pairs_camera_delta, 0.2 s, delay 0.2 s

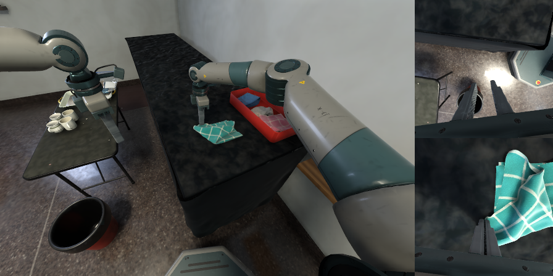R -30 -84 790, 0 71 70, 26 68 -69, 2. L -309 -10 512, 0 69 72, 65 55 -53, 34. Base. Head -6 46. Camera 523, 0 -69 -72

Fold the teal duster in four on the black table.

R: position x=+6 y=-9 z=-9 rotation rx=+0.1 ry=+1.4 rz=+1.4 grip=-2 | L: position x=+0 y=+0 z=+0 | base forward=+0 left=+0 turn_left=+0.0
